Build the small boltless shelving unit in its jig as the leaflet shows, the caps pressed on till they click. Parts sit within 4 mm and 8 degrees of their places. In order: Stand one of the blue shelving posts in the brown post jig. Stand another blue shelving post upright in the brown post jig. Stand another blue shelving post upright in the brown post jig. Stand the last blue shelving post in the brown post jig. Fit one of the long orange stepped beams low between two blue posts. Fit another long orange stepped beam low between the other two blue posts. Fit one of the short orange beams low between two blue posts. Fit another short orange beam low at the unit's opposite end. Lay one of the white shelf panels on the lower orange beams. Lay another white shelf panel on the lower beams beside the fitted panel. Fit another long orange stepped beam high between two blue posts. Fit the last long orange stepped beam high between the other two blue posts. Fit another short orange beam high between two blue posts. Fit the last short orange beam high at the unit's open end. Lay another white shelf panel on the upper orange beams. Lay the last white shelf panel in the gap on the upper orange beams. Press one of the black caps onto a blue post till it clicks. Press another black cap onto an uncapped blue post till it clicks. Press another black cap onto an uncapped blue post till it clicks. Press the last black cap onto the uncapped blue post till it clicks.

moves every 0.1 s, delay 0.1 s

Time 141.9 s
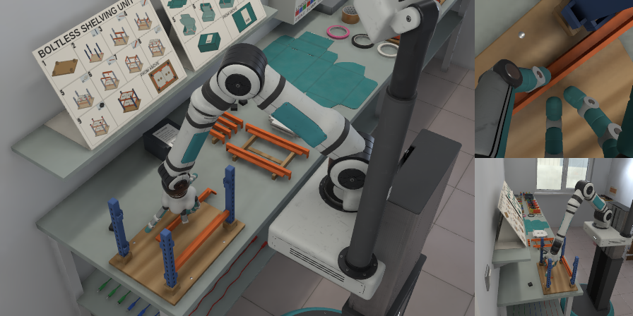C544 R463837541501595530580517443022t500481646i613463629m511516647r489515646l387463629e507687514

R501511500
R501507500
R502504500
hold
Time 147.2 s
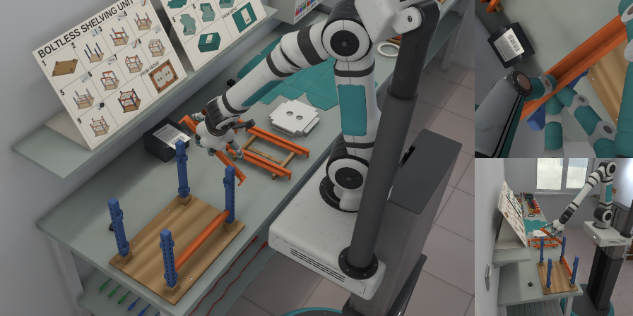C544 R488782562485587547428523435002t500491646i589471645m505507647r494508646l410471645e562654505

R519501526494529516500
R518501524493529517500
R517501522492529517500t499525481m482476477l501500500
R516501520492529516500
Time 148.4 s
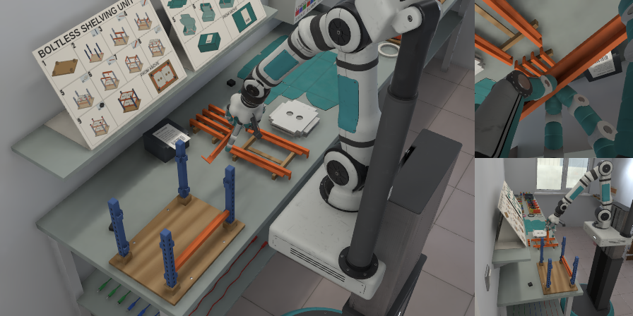C544 R508786588477591535431459560002t500491646i589471645m505507647r494508646l411471645e565654513

R517504517490529515500t499525481
R516504517490529515500t499525481
R516506516490528514500t499525481
R515507515491527514500t499525481m481476476
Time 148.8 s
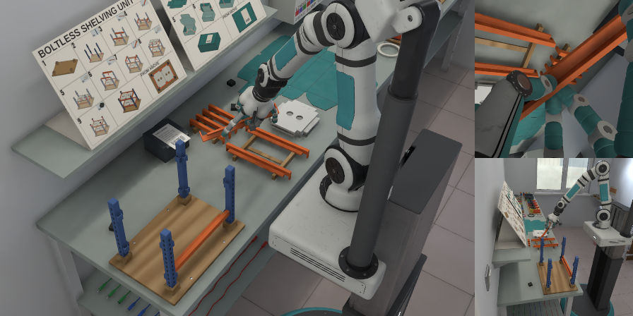C544 R514789595472590532471460587002t500491646i589471645m505507647r494508646l411471645e565655518

R514507514493525514500t499525481
R514507512494523513500t499525481
R512507510495521512500t498525481
R511507509496520511500t498525481
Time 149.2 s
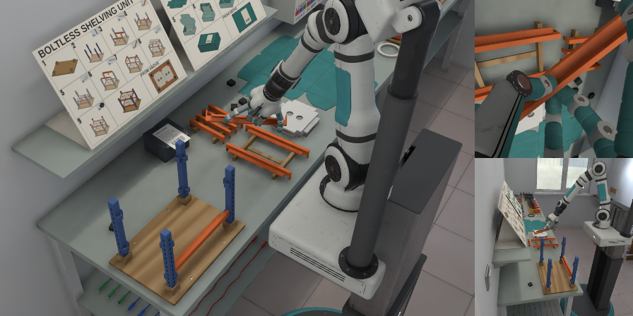C544 R519792601467588534506466594002t500491646i589471645m505507647r494508646l411471645e565656522

R510506509497519510500t498525481r516482483
R510506509497519510500t498525481
R510508509497519512500t498525481
R510509509496520513500t498525481
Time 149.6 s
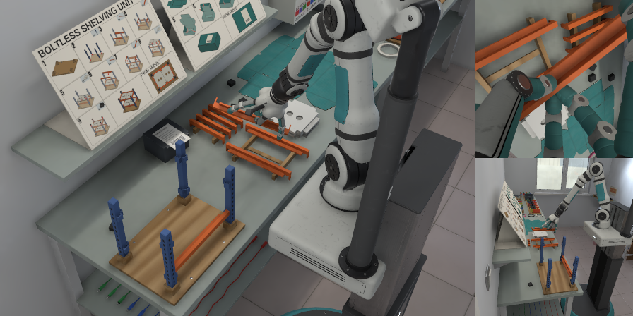C544 R523796605463584540540476588002t500491646i589471645m505507647r494508646l411471645e565658528

R512510511496523515500t498525481
R514512513496526518500t498525481m481476475
R516514514495527520500t498525481
R516514514494527521500t498524481
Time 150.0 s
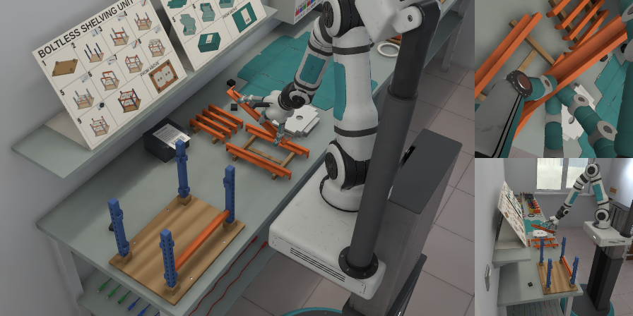C544 R528801611459577548573497568002t500491646i589471645m505507647r494508646l411471645e566661537

R515514513494526522500t498524481
R513513512495523521500t498524482
R509508507497514513500t498524482
Rt498524482
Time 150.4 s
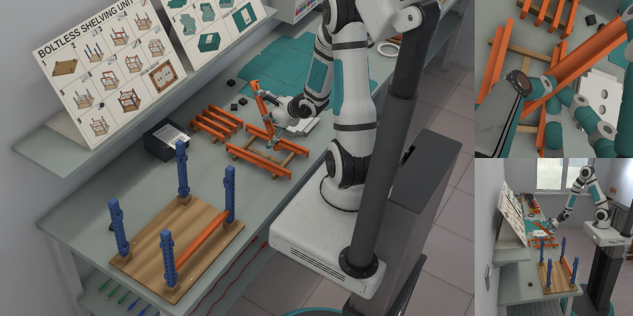C544 R534806616455570556588524542002t500491646i589471645m505507647r494508646l411471645e568667547

Rt498524482
R500498498501500500500t498524482m481475475
Rt498524482
Rt498524482
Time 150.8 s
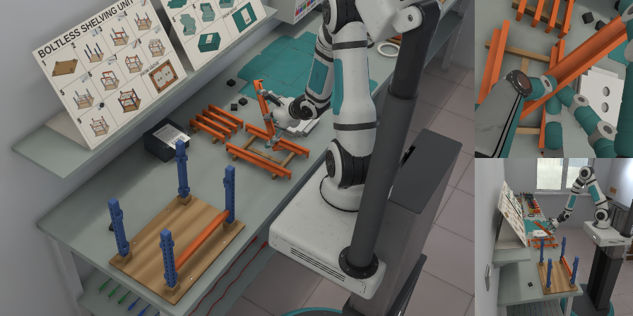C544 R534806616455569557588524541002t500491646i589471645m505507647r494508646l411471645e568667548

Rt498524482
Rt498524482
R500499499t498524482
R499499498t498524482
Rt498524482m481475474
R500499499t498524482
Rt498524482
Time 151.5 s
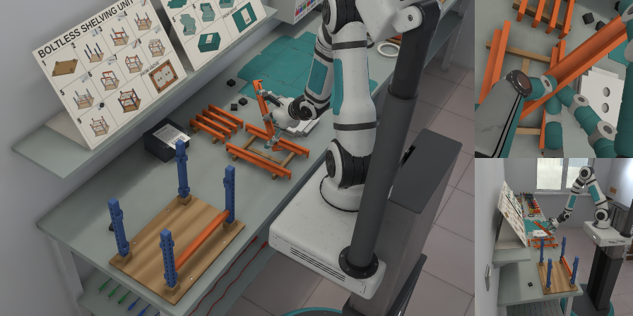C544 R533806616455569557588524541002t500491646i589471645m505507646r494508646l411471645e567667547

Rt498524482
R504503502498505506500t498524482
R509509508496514516500t498524483r516482484
R514514512494519523500t497524483
R516516513493521526500t497524483
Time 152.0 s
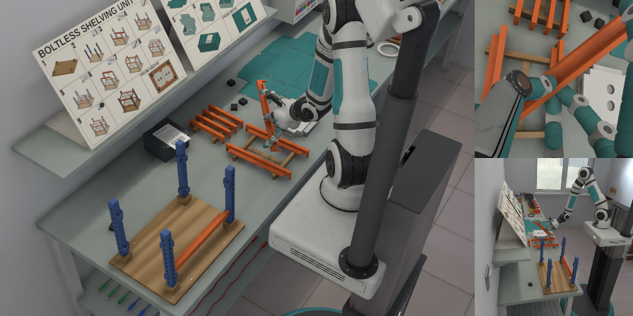C544 R535809618453565560588538528002t500491646i589471645m505507646r494508646l411471645e570672555

R515516513493520526500t497524482r516483484
R514516512493519527500t497524482
R514516512493518528500t497524482
R515516512492517528500t497524482
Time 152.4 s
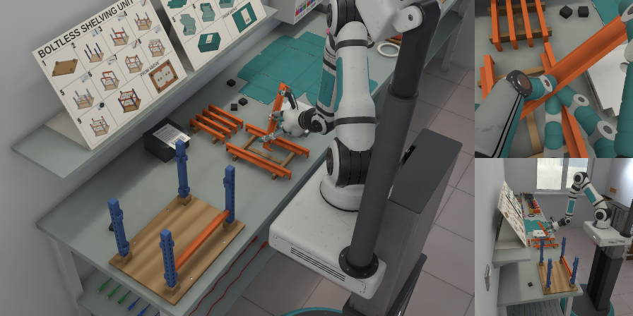C544 R541815624448554567573568502002t500491646i589471645m505507646r494508646l411471645e574681565

R513514511493514526500t497524483
R510511508494510521500t497524483
R507507505496507514500t497524483
Rt497524483
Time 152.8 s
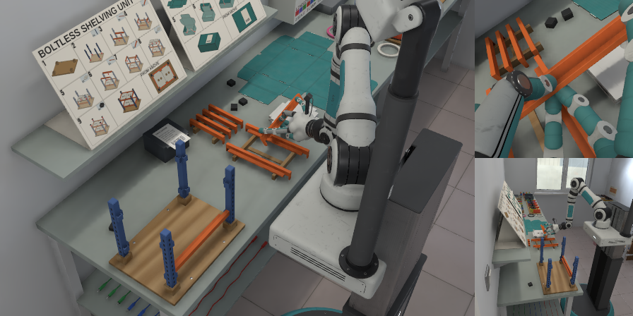C544 R546821629445541573539590479002t500491646i589471645m505507646r494508646l411471645e581695575

Rt497524482m480475473
Rt497524482
Rt497524482
Rt497524482 B497503500
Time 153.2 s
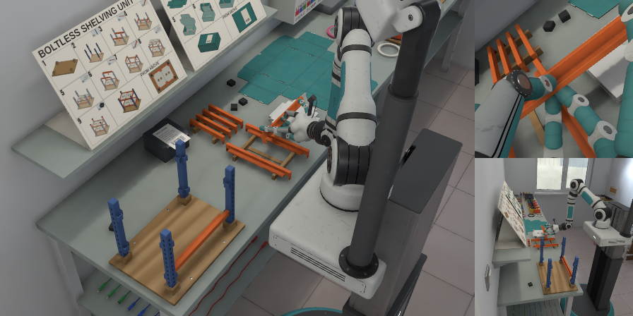C544 R547822630445540573536591478002t500491646i589471645m505507646r494508646l411471645e581695575

Rt497524482 B490510500
Rt497524482 B480521500
Rt497524483 B472529500
Rt497524483 B468533500
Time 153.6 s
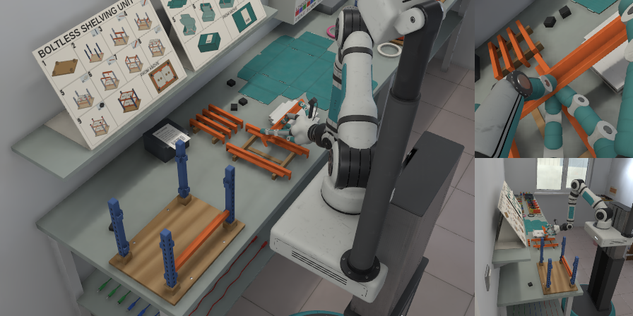C544 R548822622445540573536590478002t500491646i589471645m505507646r494508646l411471645e582695565

Rt497524483m481474473 B469531500
Rt497524483 B476524499
Rt497524483r517483484 B486514499
Rt497524483
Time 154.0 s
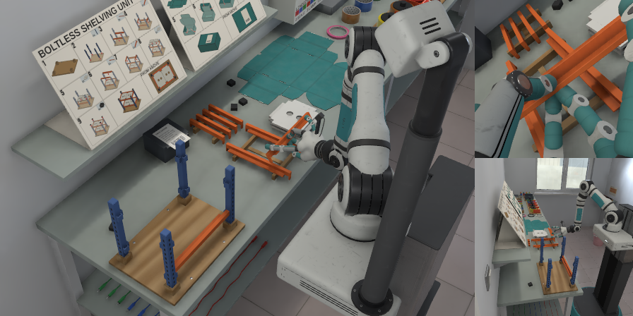C544 R551821604445539574536591478002t500491646i589471645m505507646r494508646l411471645e585695550

Rt497524483
Rt497524483
Rt497524483
Rt497524483
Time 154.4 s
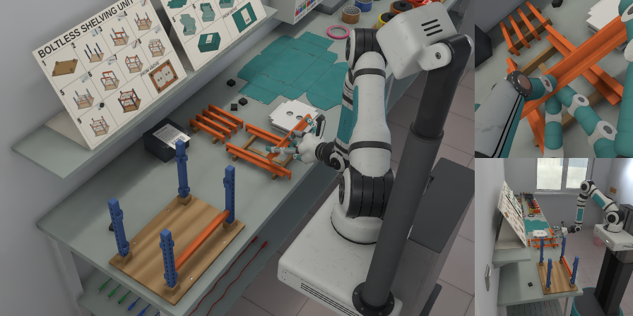C544 R551822605445540573536591478002t500491646i589471645m505507646r494508646l411471645e585695550

Rt497524483
Rt497524483
Rt497524483
Rt497524483
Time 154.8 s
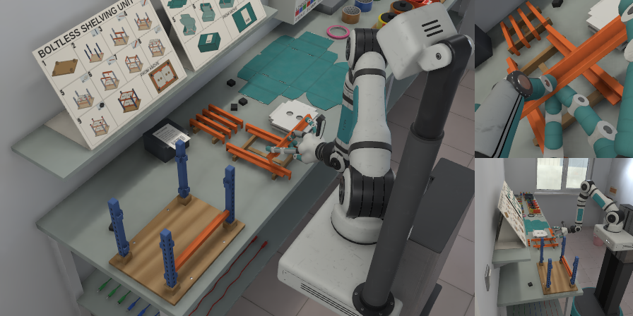C544 R551822605445540573536591478002t500491646i589471645m505507646r494508646l411471645e585695550

Rt496523483
R501504498t496523483
R502516498t496523483
R502525498t496524483
R501526499t496523483
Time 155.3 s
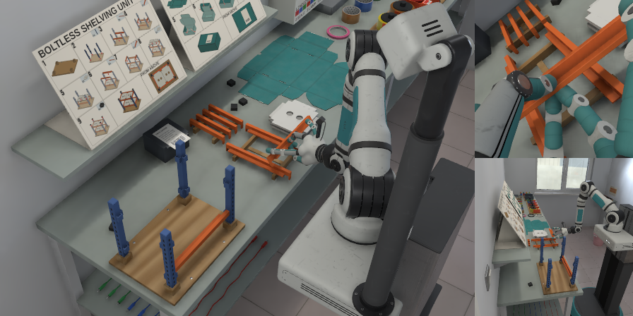C544 R551825604445540573536591478002t500491646i589471645m505507646r494508646l411471645e585698552

R500519498t496523482m480474472
R500509498t496523482
Rt496523483
Rt496523483
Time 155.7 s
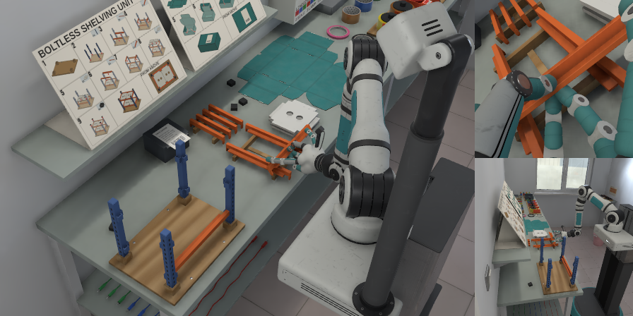C544 R551834604445540573536591478002t500491646i589471645m505507646r494508646l411471645e586707556

Rt496523483
Rt496523483
Rt496523483
R501502500500499501500t496523483
R502506500499499501500t496523483
R501507500498499500500t496523483
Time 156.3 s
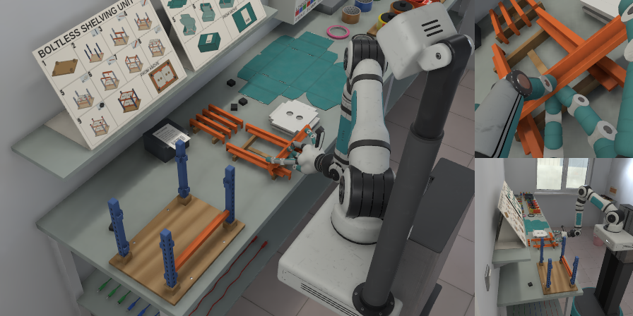C544 R552834605444540573536591478002t500491646i589471645m505507646r494508646l411471645e587708556

R500506499t496523483
R500505498t496523483
R500503498t497519487m484478478r514486487
R500501499t499508496m493491493r506495496
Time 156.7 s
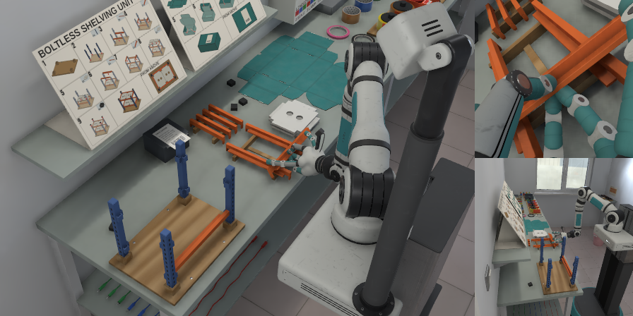C544 R552837604444541572536590476002t500491646i589471645m505507646r494508646l411471645e587710557

Rt500499500m500501500r500501500
hold
Rm500500499r500500499
Rt500500499m500500499r500500499
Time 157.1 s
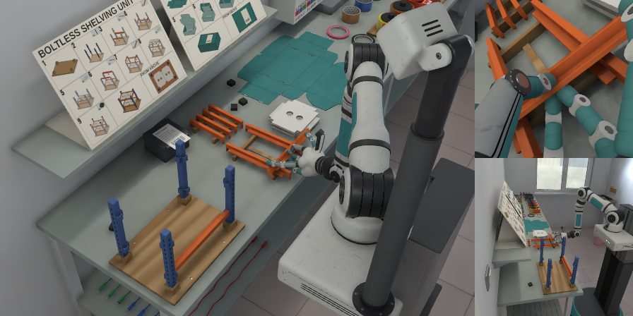C544 R552838604444541572536590477006t500489647i589471645m506509647r493509647l411471645e587710557

Rt500499499i502499499m500501499r500501499l498499499
hold
hold
R501500499
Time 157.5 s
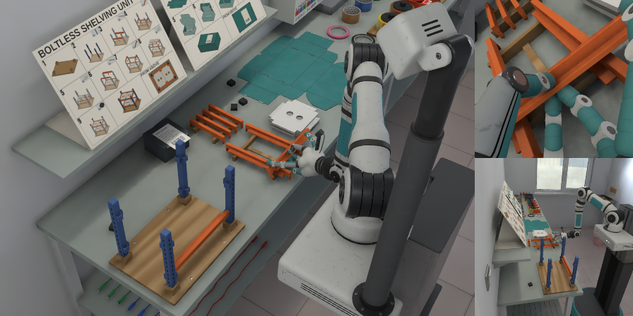C544 R552838605444541572536590477009t500488646i590471644m507510646r492510646l410471644e587710557

R502501498
R503501497
R503501497t500498500m501501500r499501500
R504500496t500494501i509497495m504505500r497504500l491497495
